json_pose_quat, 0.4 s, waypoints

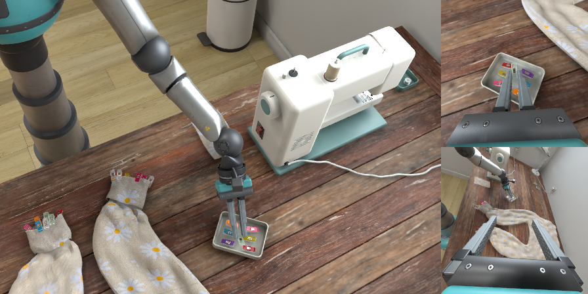R 400 -60 443, 0 82 -57, 90 25 35, 80. L 384 469 31, 69 8 -72, 12 -99 0, 10. Camera 810 302 1136, -52 12 -85, 12 99 6
{"right": {"position": [0.400, -0.060, 0.443], "rotation": [0.249, -0.473, -0.749, -0.391], "gripper": 0.080}, "left": {"position": [0.384, 0.469, 0.031], "rotation": [0.023, -0.925, -0.054, -0.375], "gripper": 0.010}}

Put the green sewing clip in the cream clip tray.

{"right": {"position": [0.399, -0.060, 0.443]}, "left": {"position": [0.384, 0.469, 0.029], "rotation": [0.024, -0.925, -0.054, -0.375], "gripper": 0.025}}
